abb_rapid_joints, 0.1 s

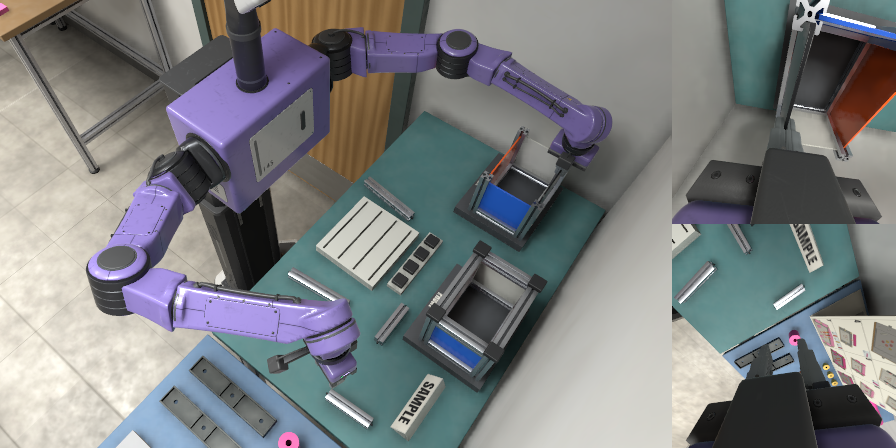R joints 129 55 58 91 -33 -110 -6, 531 -328 297, 0 0 -100, 95 -32 0, 38. L joints 97 41 79 47 -60 -110 -47, 643 456 205, 0 24 -97, -100 -2 0, 3. Torso joints 821. Base. Camera 712 -550 1239, -33 42 -84, 78 63 1
T_ROB_R: MoveAbsJ [128.7,55.2,57.7,90.7,-33.5,-110.1,-6.3], vmax, fine, tool0;
T_ROB_R: g_MoveTo 37.6;
T_ROB_L: MoveAbsJ [96.8,40.5,79.2,47.3,-60.0,-110.3,-46.9], vmax, fine, tool0;
T_ROB_L: g_MoveTo 3.1;
Set_torso [821.5];
Set_base [0.0,0.0,0.0];

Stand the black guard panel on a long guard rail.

T_ROB_L: MoveAbsJ [93.7,40.9,77.7,48.1,-62.2,-104.5,-48.5], vmax, fine, tool0;
T_ROB_L: g_MoveTo 0.0;
